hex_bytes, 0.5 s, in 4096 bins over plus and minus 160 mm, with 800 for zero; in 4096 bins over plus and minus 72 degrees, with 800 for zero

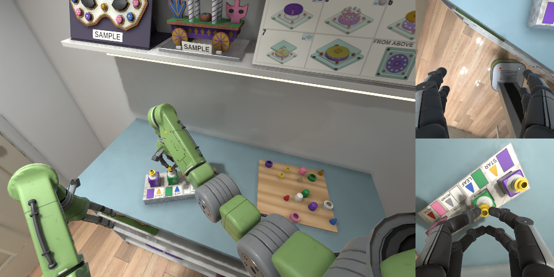R -150 620 467, -1 100 0, -91 -1 41, 11, tips 19 -13 146, 18 14 146, -18 7 144, -18 -5 144. L -390 611 218, 0 100 0, 99 0 17, 126, tips 18 74 147, 18 -74 147, -18 -74 147, -18 74 147. Base. Head -10 45. Camera 776, 0 71 71, 100 0 0

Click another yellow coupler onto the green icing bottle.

7FE7F38D87F3806800FFF800800800800800800800800800800800800800800800800800800000800800800800800800800800800800800800800800800800800
